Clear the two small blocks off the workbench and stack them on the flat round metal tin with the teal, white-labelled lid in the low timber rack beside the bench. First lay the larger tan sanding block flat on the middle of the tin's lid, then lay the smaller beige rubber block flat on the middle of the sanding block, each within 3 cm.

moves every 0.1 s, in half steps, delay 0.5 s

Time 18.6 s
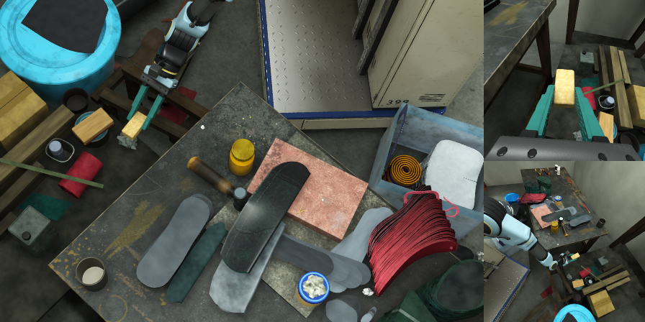C567 R465904447456561435418501557034e538785499

R478578540500514500500
R477566531500510500500
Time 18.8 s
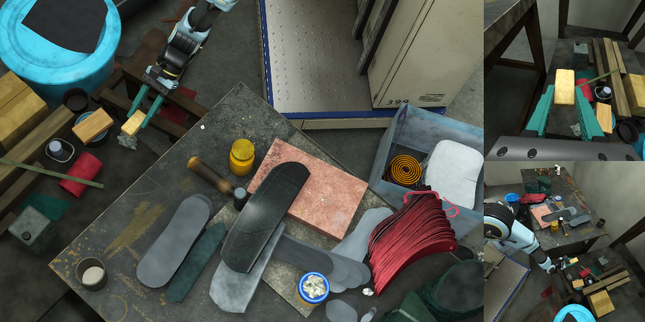C567 R464914453451561438421500562034e536792496

R476554522
R481536515
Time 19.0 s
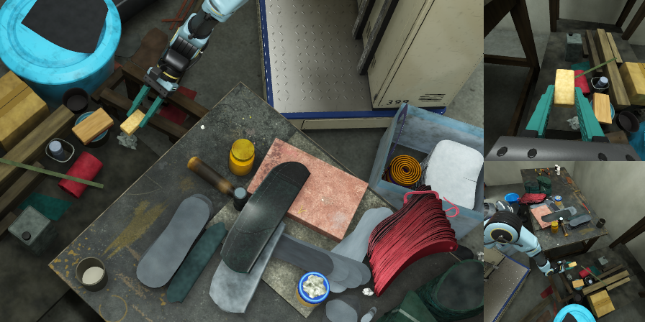C567 R462924458447562441426500567034e534800493

R491514508
hold
